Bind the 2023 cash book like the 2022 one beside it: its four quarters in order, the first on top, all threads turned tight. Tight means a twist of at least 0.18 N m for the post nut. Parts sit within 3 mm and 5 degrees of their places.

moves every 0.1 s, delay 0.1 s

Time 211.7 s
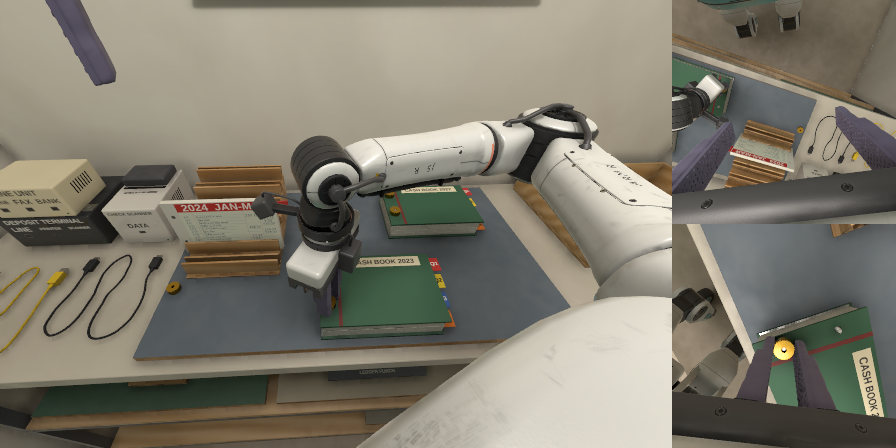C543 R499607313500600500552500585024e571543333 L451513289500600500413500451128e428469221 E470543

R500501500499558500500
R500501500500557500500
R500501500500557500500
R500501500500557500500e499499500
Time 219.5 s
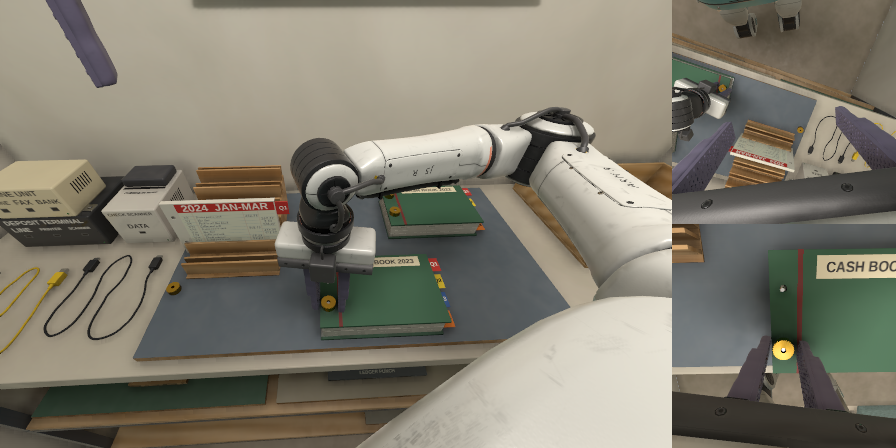C543 R499608313500600500600500499034e571544333 L451514289500600500413500451128e428469221 E470543

R500500500500443500500
R500500500500443500500e500497500
R500500500500442500500
R499500500500442501500
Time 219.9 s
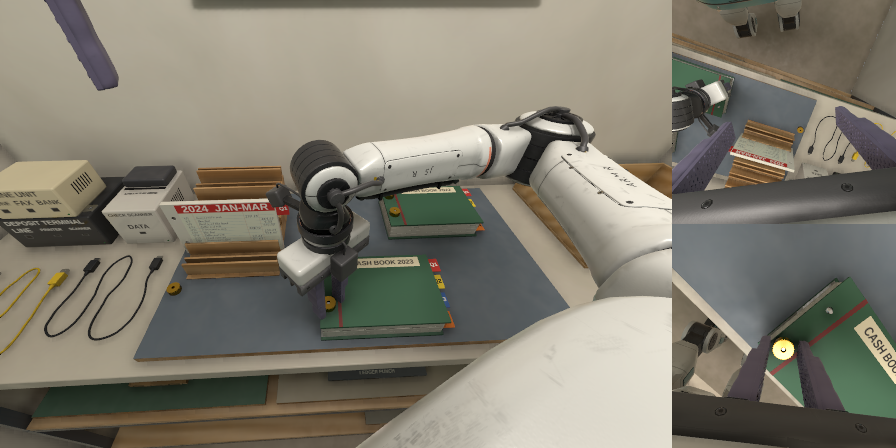C543 R499608313500600500564499577034e571544333 L451514289500600500413500451128e428469221 E470543

R499500500499443500500
R500500500500443500500
R500500500500443500500
R500500500500443500500e500497500
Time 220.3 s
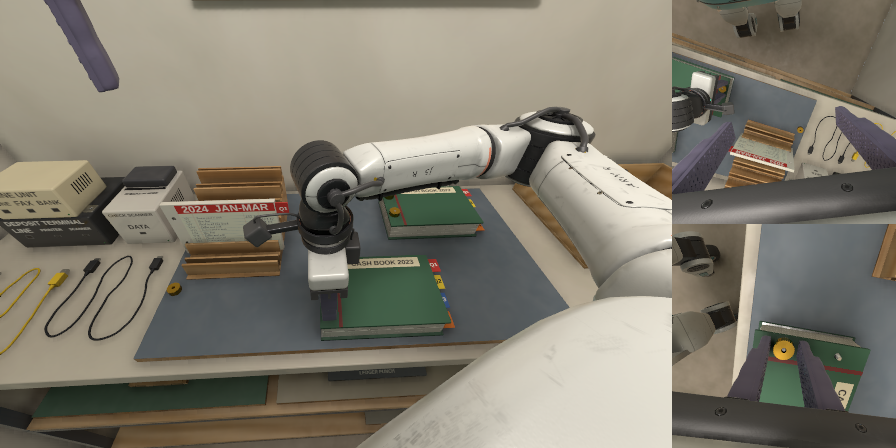C543 R499608313500600500482500598034e571544333 L451514289500600500413500451128e428469221 E470543

R500500500500442500500 Le501503500
R500500500500442500500
R500500500500443500500e500498500
R500499500500443500500
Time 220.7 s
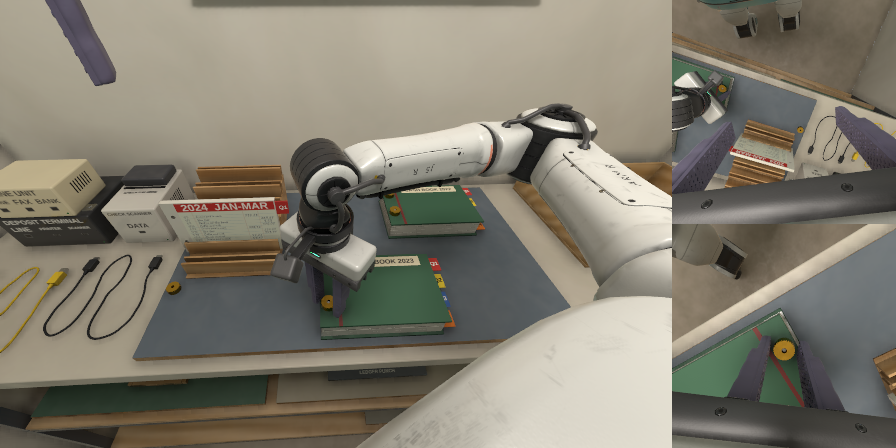C543 R499608313500600500413500549034e571543333 L451513289500600500413500451128e428469221 E470543

R501500500500443500500
R501501500500443500500
R500500500500442500500
R500500500500442500500e499496500
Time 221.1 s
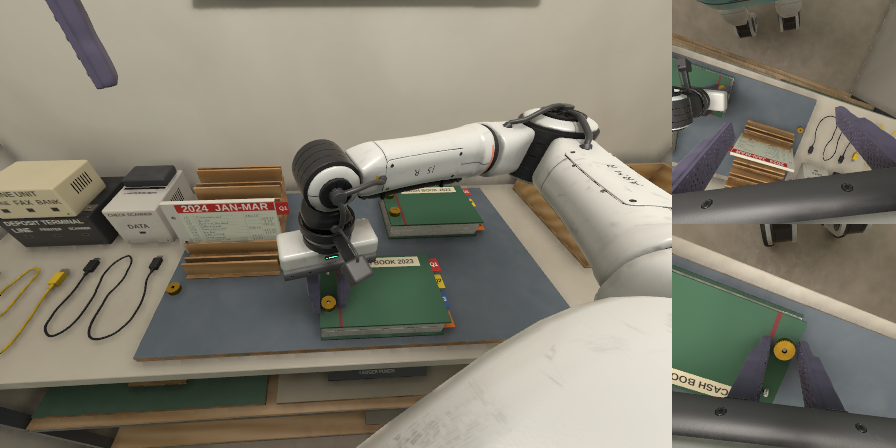C543 R499608313499600500407500464034e571543333 L451514289500600500413500451128e428469221 E470543

R500500500500443499500
R500500500500443500500
R500500500500447500466
R500500500500467500500
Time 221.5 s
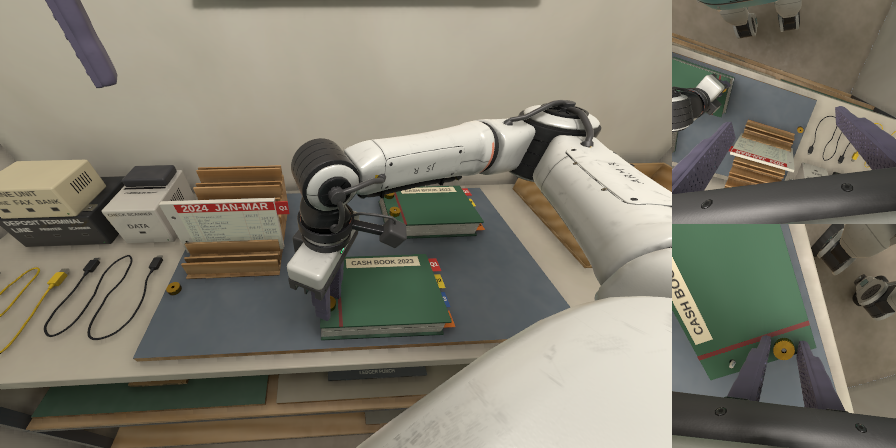C543 R499608313500600500468500405034e571542333 L451514289500600500413500451128e428469221 E470543

R500500500500488500500
R500500500
hold
hold
R500500500500505500500
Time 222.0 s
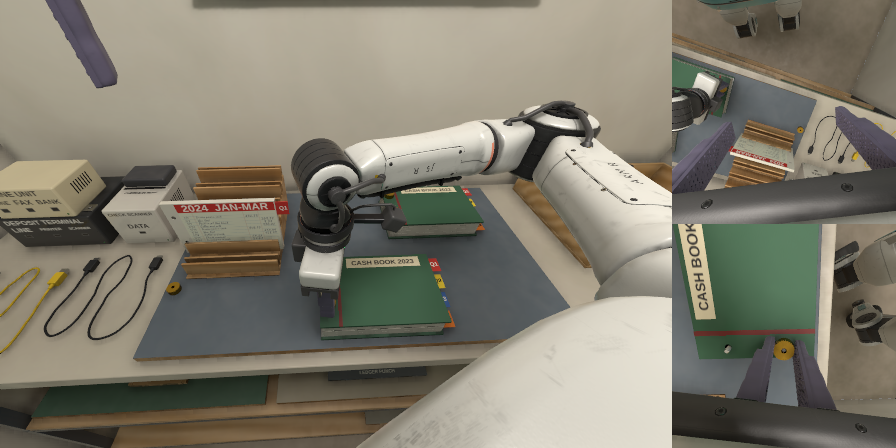C543 R499608313500600500487500401024e571542333 L451514289500600500413500451128e428469221 E470543

R500500500500525500500
R500500500500546500500
R500500500500555500500e500499500
R500500501500557500500
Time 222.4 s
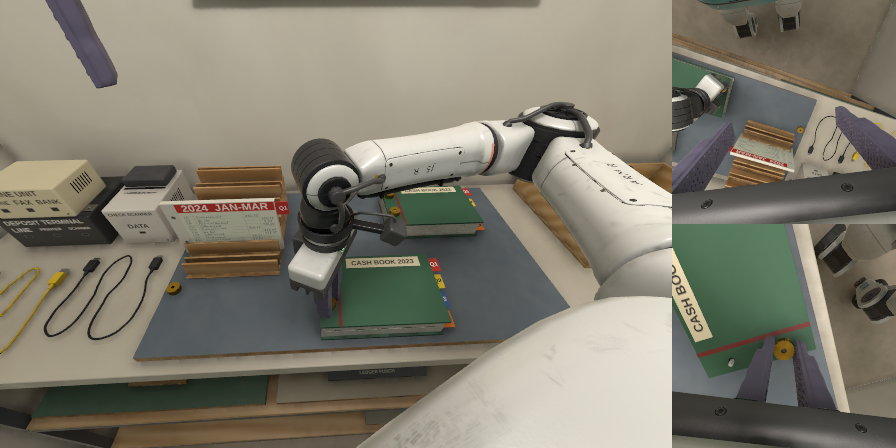C543 R499608313500600500452500412024e571543333 L451514289500600500413500451128e428469221 E470543

R500500501500558500500
R500500501500558500500
R500500501500557500500e499497500
R500500501500557500500
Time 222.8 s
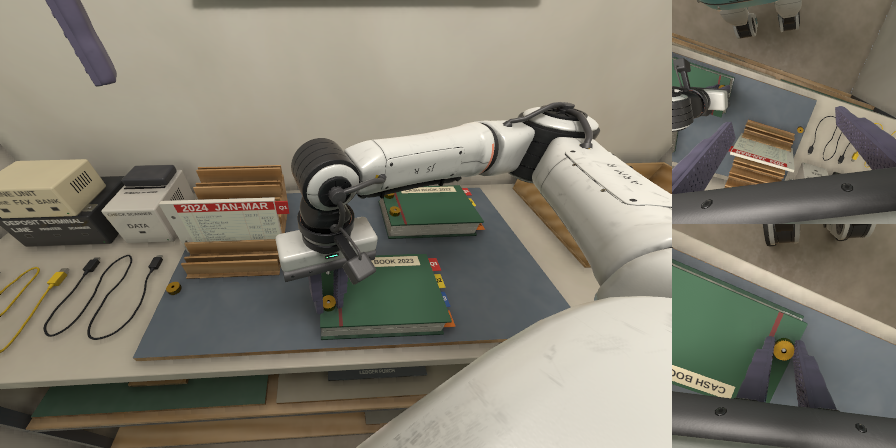C543 R499608313500600500402500481024e571543333 L451513289500600500413500451128e428469221 E470543

R500500501500558500500
R500500501500558500500
R501500501500557500500
R501500501500557500500
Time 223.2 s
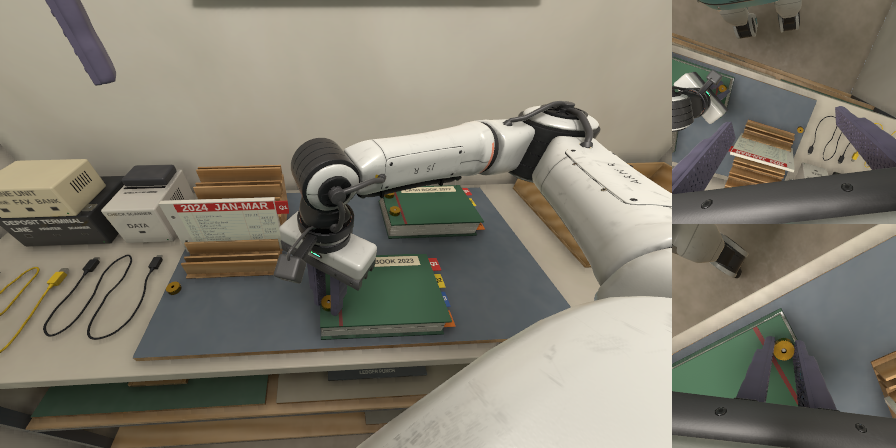C543 R498608313500600500423500564024e571542334 L451513289500600500413500451128e428469221 E470543

R501500501500558499500e499500500
R501500500500558499500 Le500499500
R501500500500557500500e500499500
R501500500500557500500
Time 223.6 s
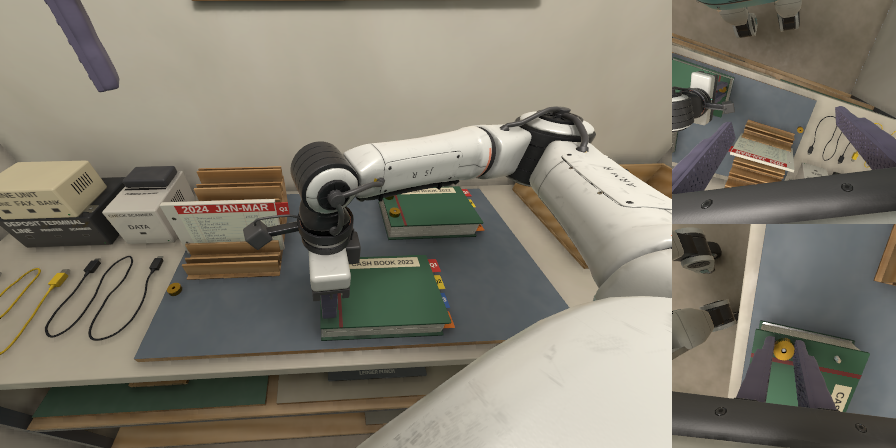C543 R498608313500600500500500600024e571544333 L451514289500600500413500451128e428469221 E470543

R501500500500558500500
R501500500500558500500
R501500500500557500500
R501500500500557500500e501500500
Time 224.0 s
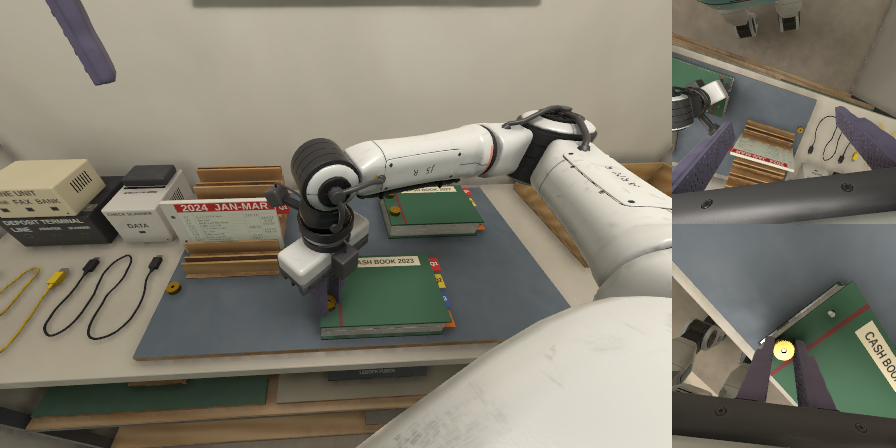C543 R499608313500600500577500564024e571544333 L451513289500600500413500451128e428469221 E470543

R500500500500558500500
R500500500500558500500
R500500500500557500500e499500500
R500500500500553500500
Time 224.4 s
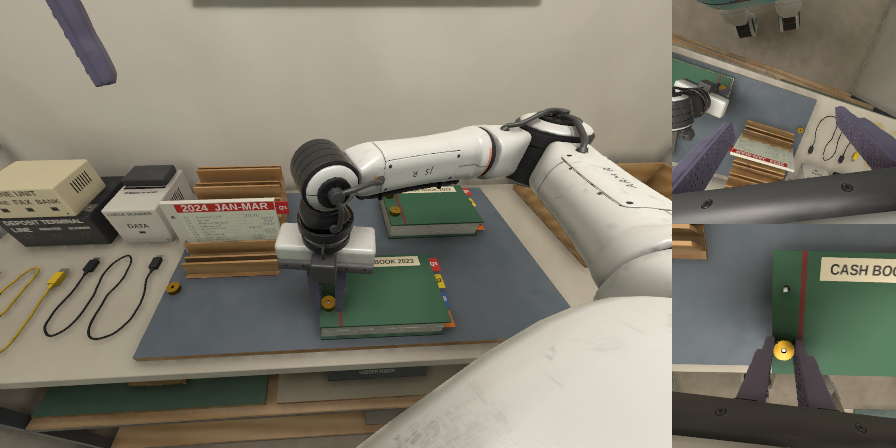C543 R499608313500600500598500481024e571544333 L451513289500600500413500451128e428469221 E470543

R500500500500533500500
R500500500500511500500
hold
hold
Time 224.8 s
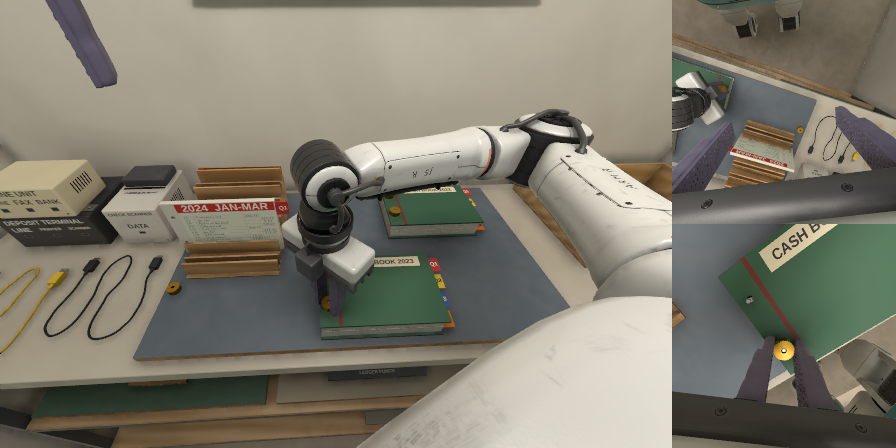C543 R499608313500600500576500435024e571545333 L451514289500600500413500451128e428469221 E470543

R500500500500500500510
hold
hold
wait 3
R500500500500487500500
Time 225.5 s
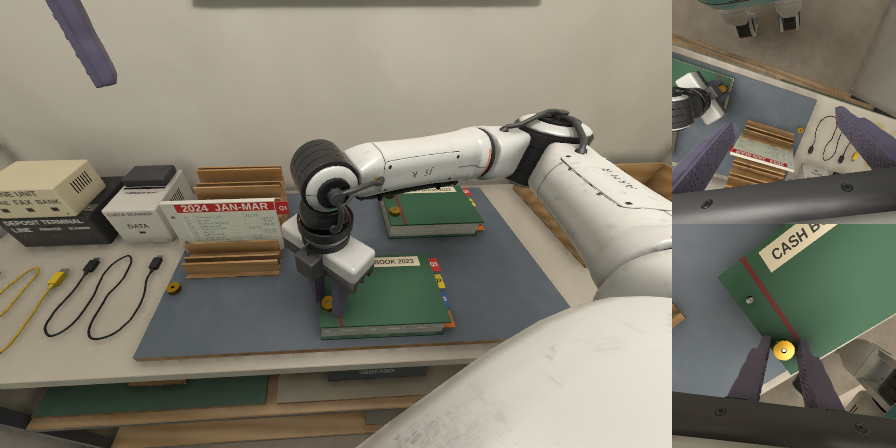C543 R499608313500600500576500435034e571545333 L451514289500600500413500451128e428469221 E470543

R500500500500464500500
R500500500500448500500
R500500500500443500500e500497500
R500500500500442500500
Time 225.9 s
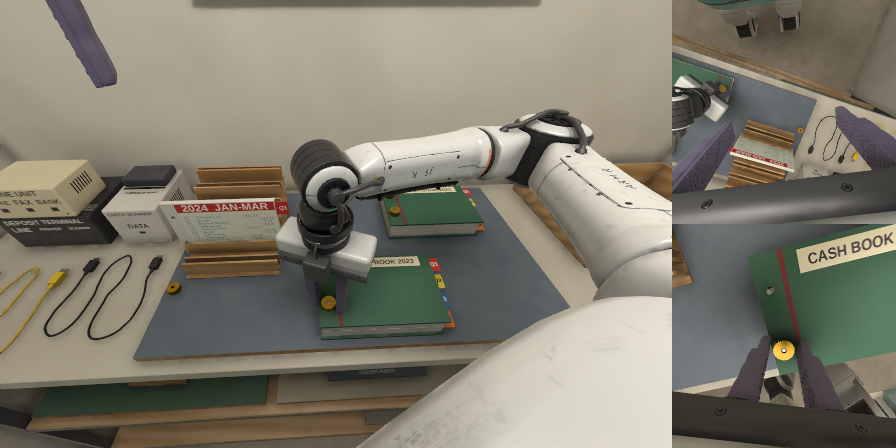C543 R499608313500600500597500477034e571545333 L451514289500600500413500451128e428469221 E470543

R500500500500443500500
R500500500500443500500
R500500500500442500500
R500500500499443500500e500497500
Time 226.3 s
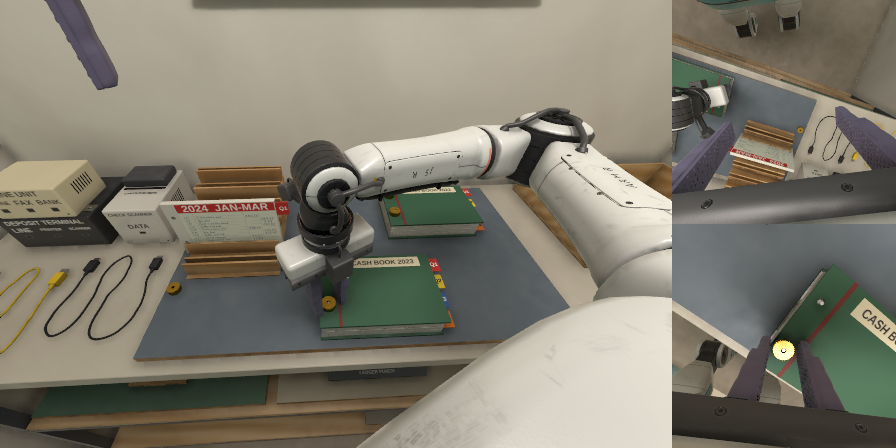C543 R499608313500600500580500561034e571544333 L451514289500600500413500451128e428469221 E470543

R500500500499443500500
R500500500500443500500
R500500500500443500500
R500500500500442500500
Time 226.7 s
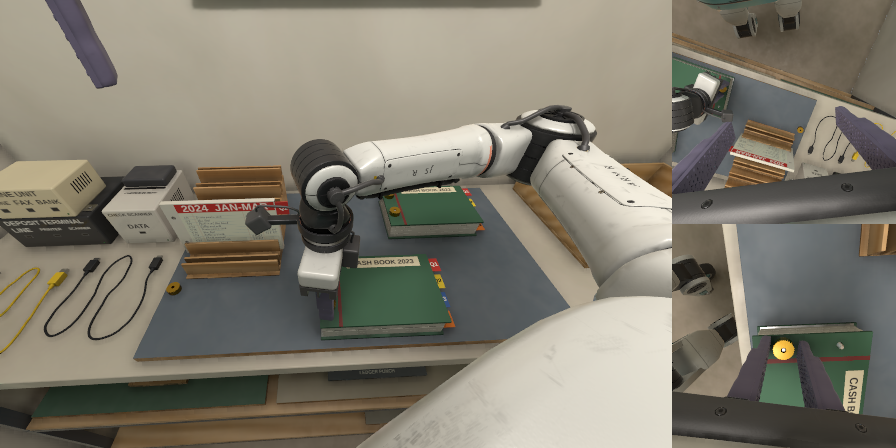C543 R499608313500600500504500600034e571543333 L451514289500600500413500451128e428469221 E470543

R500500500500442500500e500497500
R500500500500443500500
R500500500500443500500
R500500500500442500500
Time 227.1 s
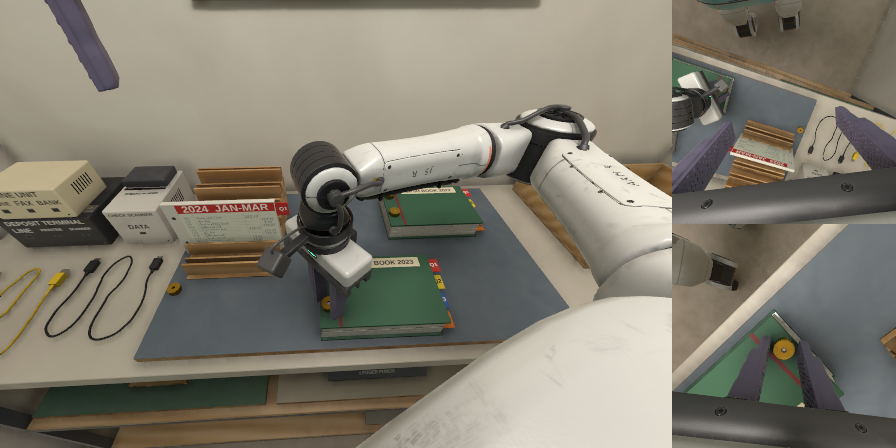C543 R499609313500600500426500567034e571543333 L451514289500600500413500451128e428469221 E470543

R500500500500442500500
R500500500500443500500e500498500
R500500500500443500500
R500500500500443500500
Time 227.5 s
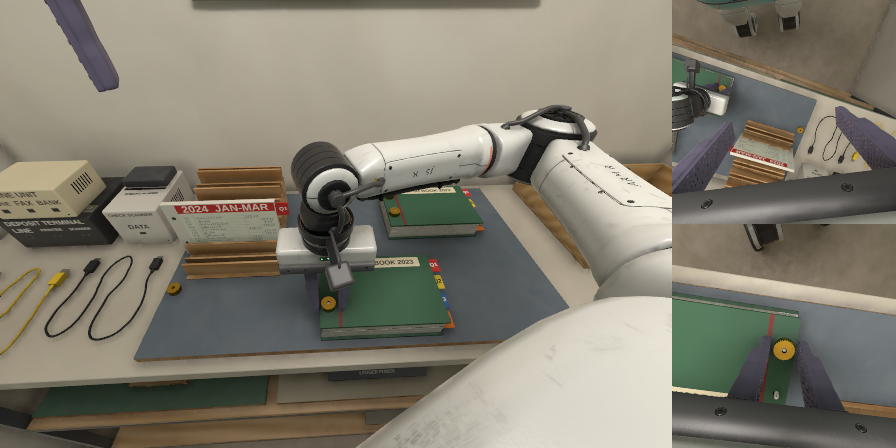C543 R499608313500600500401500485034e571543333 L451514289500600500413500451128e428469221 E470543

R500500500500443500500
R500500500500443500500e498495500
R500500500500443500500
R500500500500455500466
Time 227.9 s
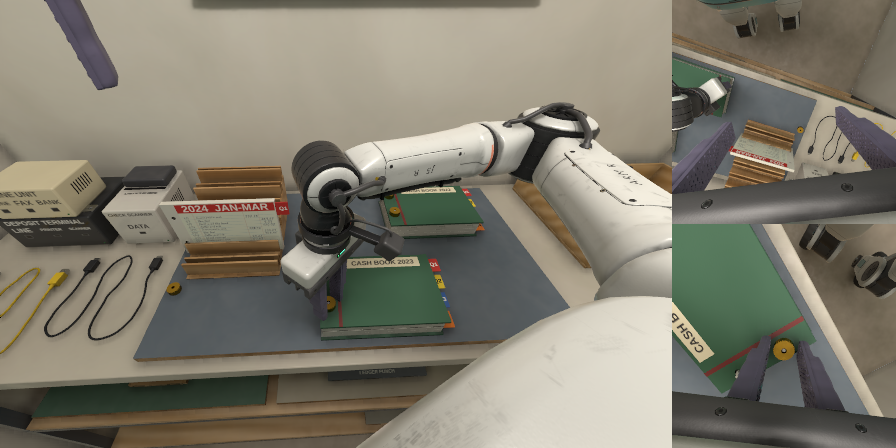C543 R499608313500600500448500414034e571542333 L451514289500600500413500451128e428469221 E470543

R500500500500479500500
R500500500500495500500
hold
hold
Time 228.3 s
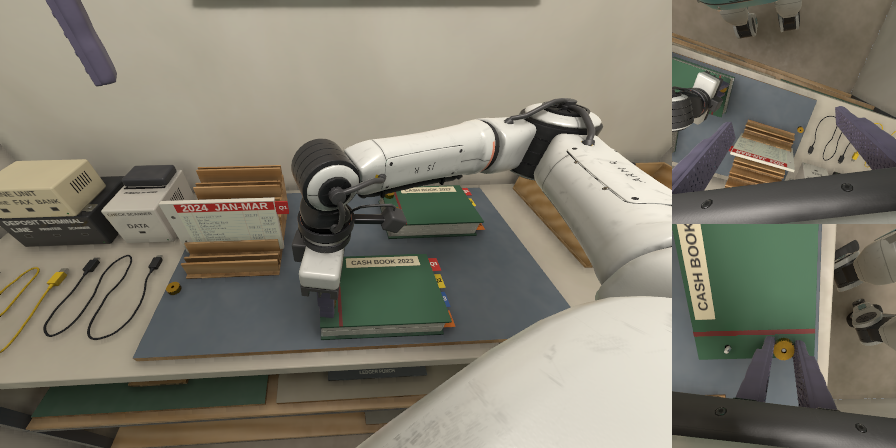C543 R499608313500600500487500401025e571541333 L451513289500600500413500451128e428469221 E470543

hold
R500500500500513500500
R500500500500537500500
R500500500500553499500
R500500500500557499500
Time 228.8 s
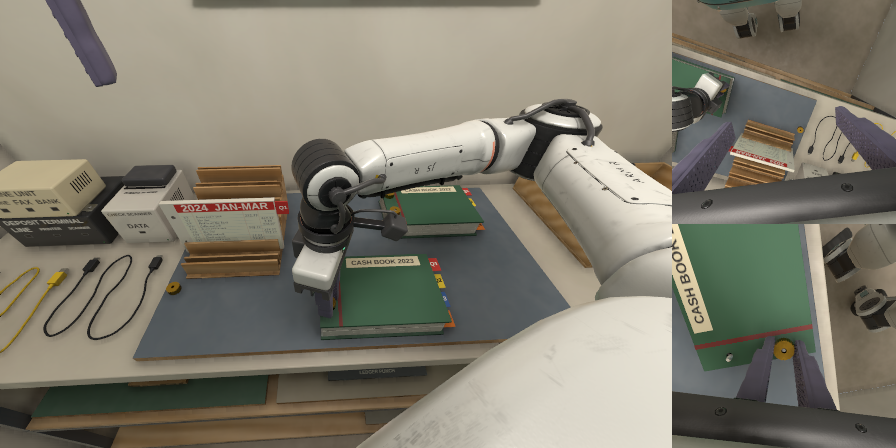C543 R499608313500600500461500408025e571542333 L451513289500600500413500451128e428469221 E470543

R500500500500557500500
R500500500500557500500e501499500
R500500500500557500500
R500500500500557500500
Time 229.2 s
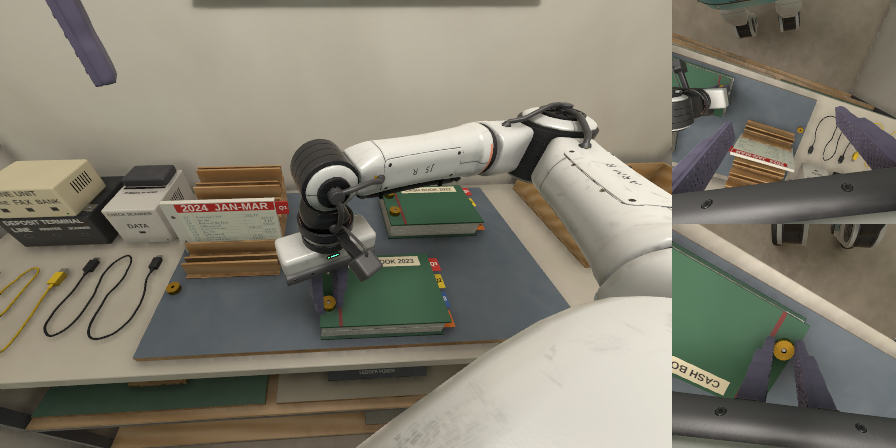C543 R499608313500600500405500470025e571542333 L451513289500600500413500451128e428469221 E470543

R500500500500558500500
R500500500500558500500
R500500500500557500500e500499500
R500500500500557500500
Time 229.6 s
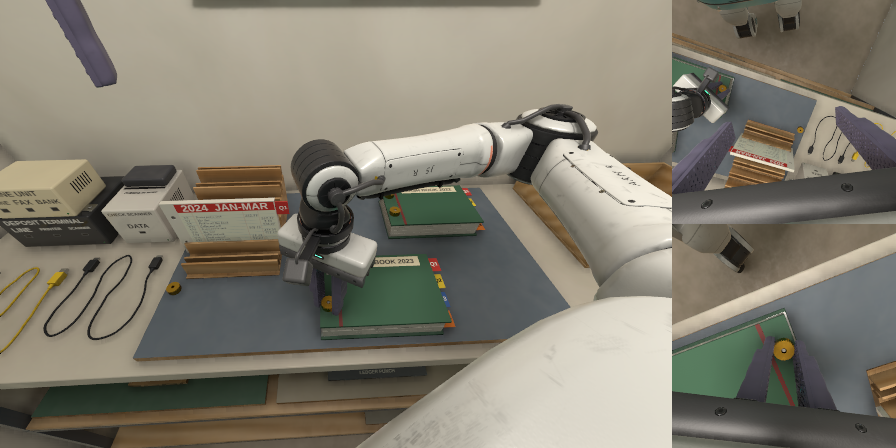C543 R499608313500600500416500555025e571543333 L451514289500600500413500451128e428469221 E470543

R500500500500558500500
R500500500500558500500
R500500500500557500500e499499500
R500500500500557500500
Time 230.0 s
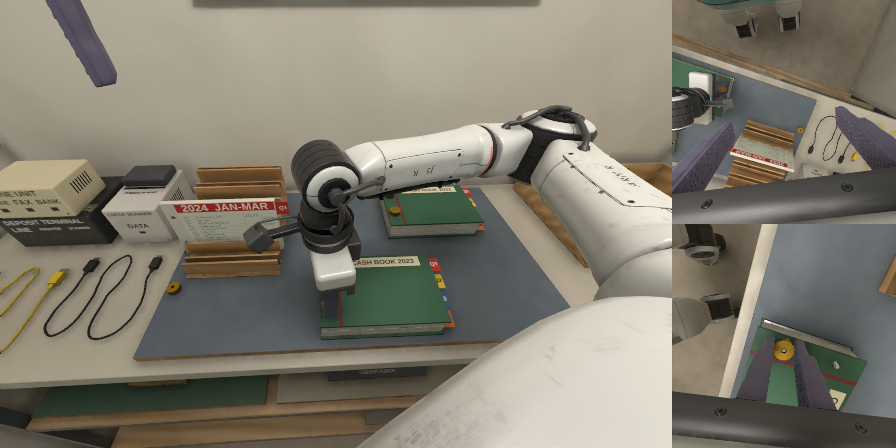C543 R499608313500600500489500599025e571544333 L451514289500600500413500451128e428469221 E470543

R500500500500557500500
R501500500500558500500
R500500500500558500500e499500500
R500500500500558500500
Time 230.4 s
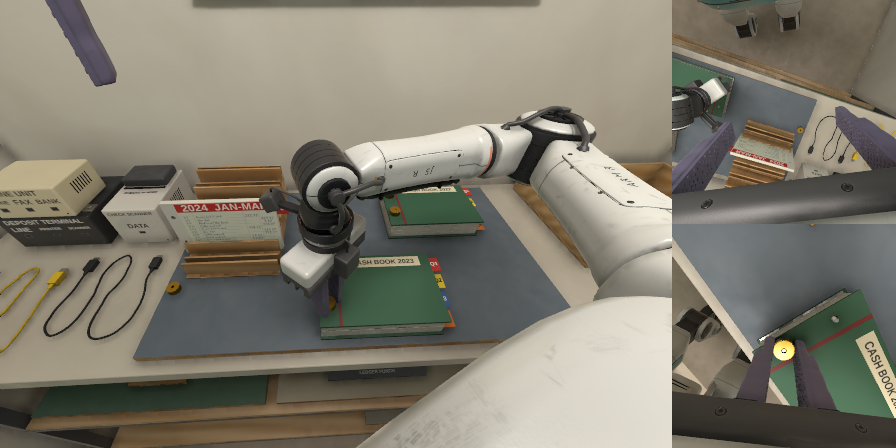C543 R499608313500600500569500572025e571544333 L451513289500600500413500451128e428469221 E470543

R500500500500558500500
R500500500500558500500
R500500500500558500500e499500500
R500501501500559500500
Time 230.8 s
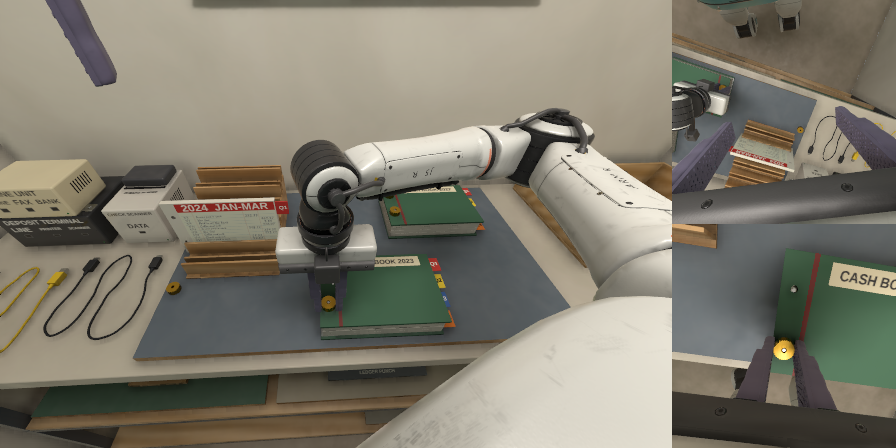C543 R499608313500600500600500494025e571544333 L451513289500600500413500451128e428469221 E470543

R500501500500546500500
R500500500500522500500
R500500500500506500500
hold
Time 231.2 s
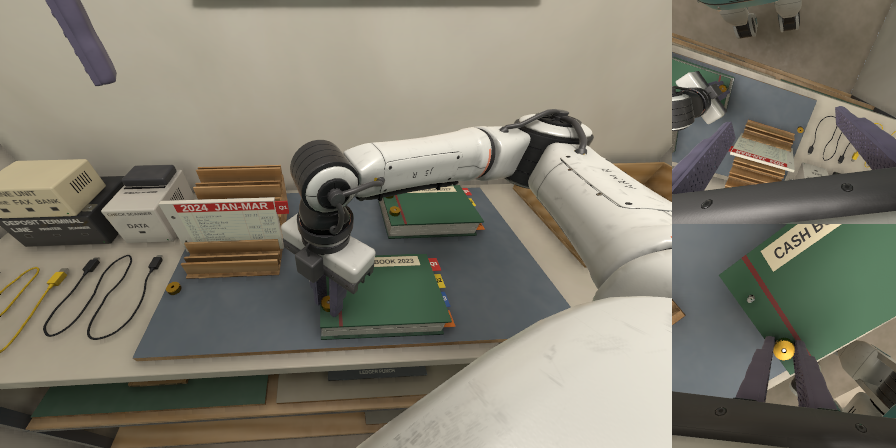C543 R498608313500600500577500436025e571545333 L451513289500600500413500451128e428469221 E470543

hold
R500500500500501500517
hold
hold
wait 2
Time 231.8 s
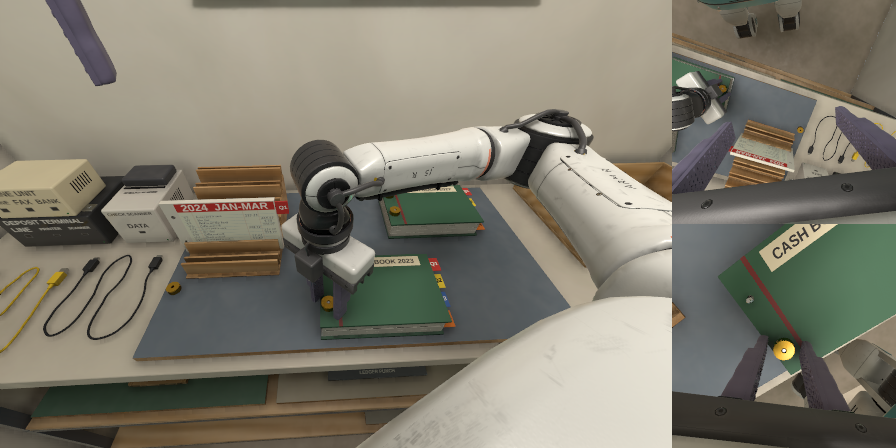C543 R498608313500600500577500436042e571545333 L451513289500600500413500451128e428469221 E470543

hold
R500496500500500500504
R500487500
R500477500500500500508
R500467500
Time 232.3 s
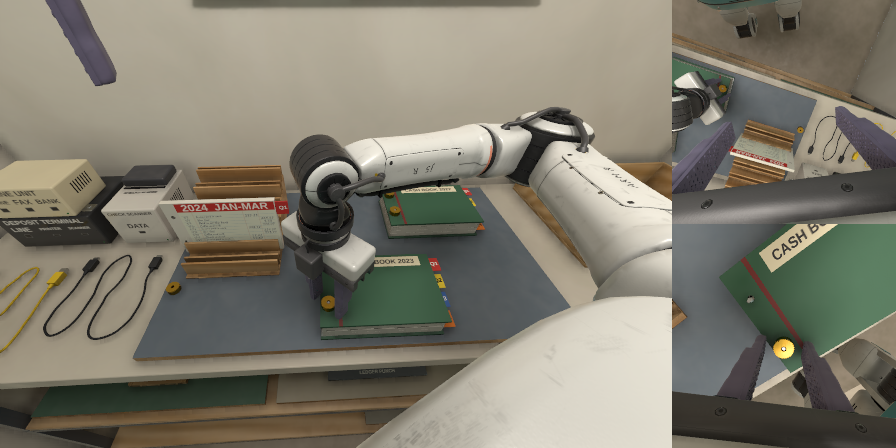C543 R499605313500600500576500435046e571543333 L451513289500600500413500451128e428469221 E470543

R500462500500500500505
R500462500e497478500
R500468500e497477499
R500477500e499478498
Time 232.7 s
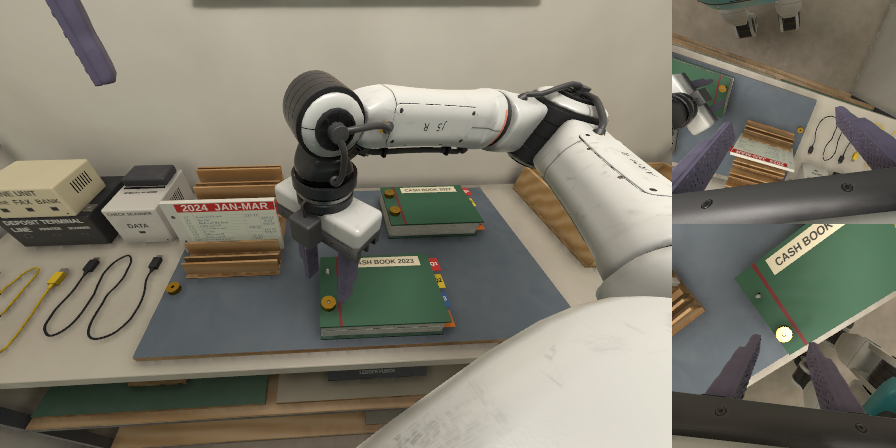C543 R499590313500600501576501435059e570536334 L451513289500600500413500451128e428469221 E470543

R500487500e500484498
R500495500
R500499500
hold
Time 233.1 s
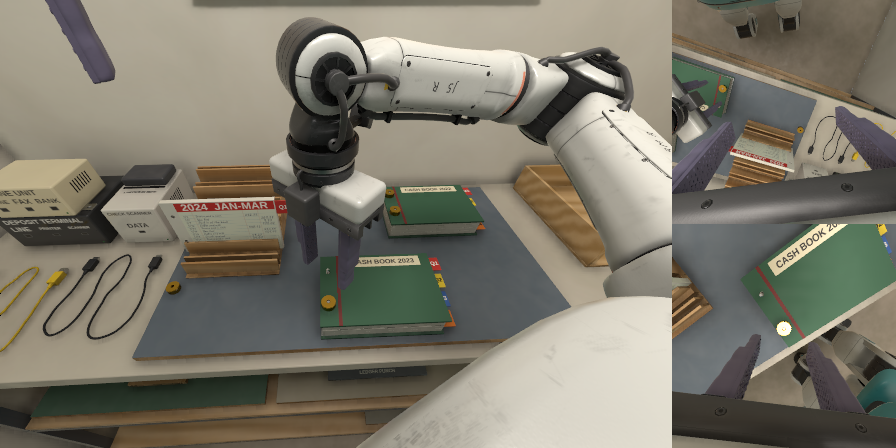C543 R499583313500600501576500435059e570529333 L451513289500600500413500451128e428469221 E470543

hold
B500500505
B500500518
B500500536
B500500550
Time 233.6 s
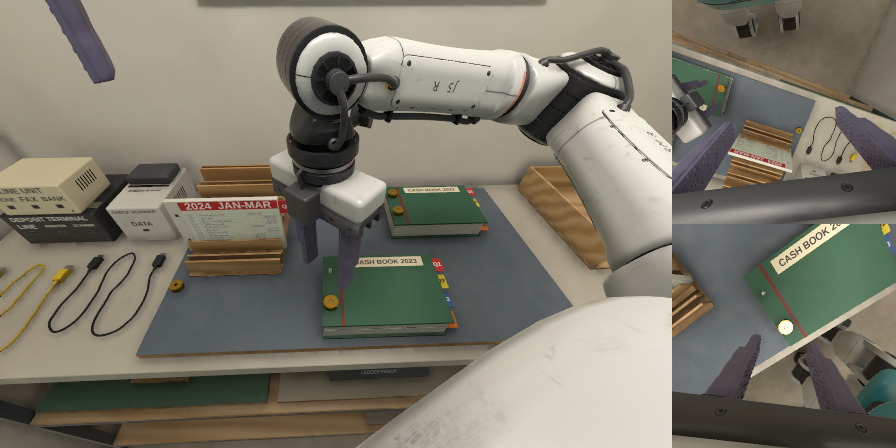C543 R499583313500600500576500435059e570529333 L451513289500600500413500451128e428469221 E470543

R498500500 L498500499 B500500558
R499500500 B500500558
B500500550
B500500536
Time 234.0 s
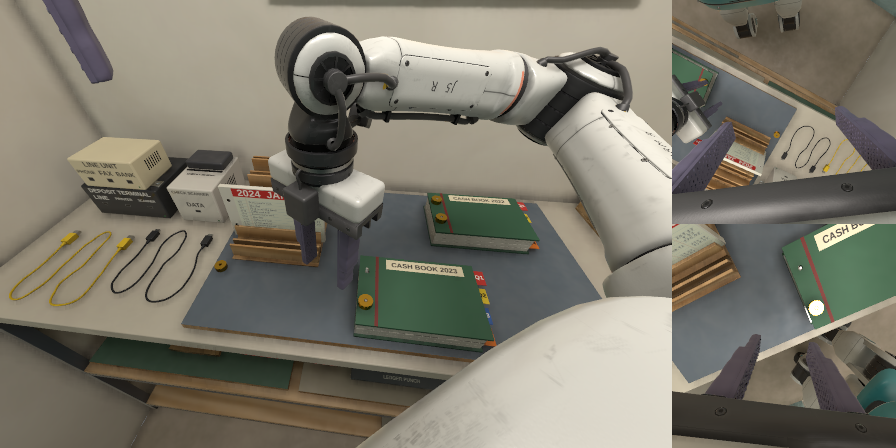C543 R498583313500600500576500435059e570529333 L451513289500600500413500451128e428469221 E470543

B500500518
R501500500
L502500501
hold
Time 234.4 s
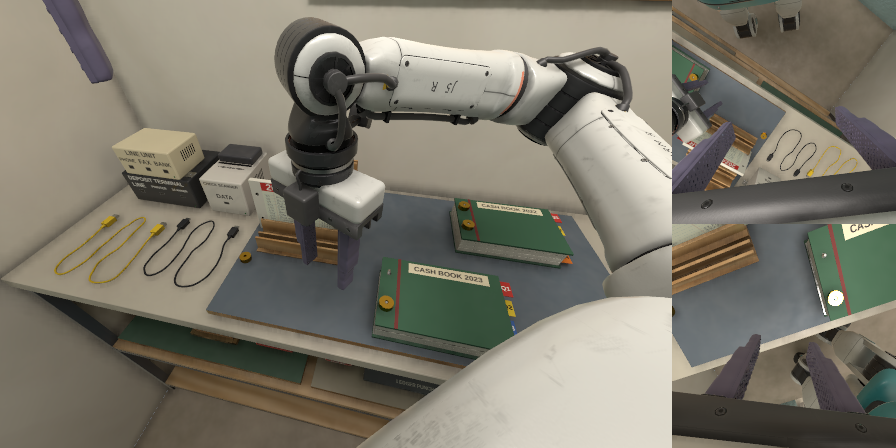C543 R499583313500600500576500435059e570529333 L451513289500600500413500451128e428469221 E470543

R500500500 L500500500
hold
hold
hold
E494511
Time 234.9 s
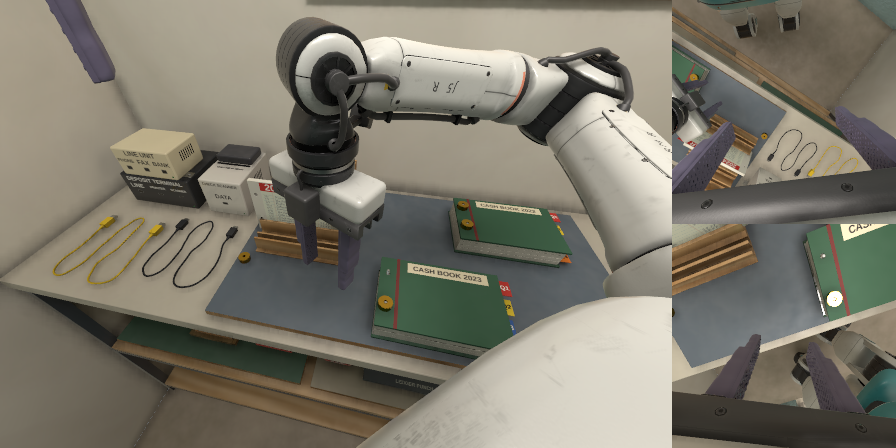C543 R499583313500600500576500435059e570529333 L451513289500600500413500451128e428469221 E470543

E483531
E474548
E473550
hold
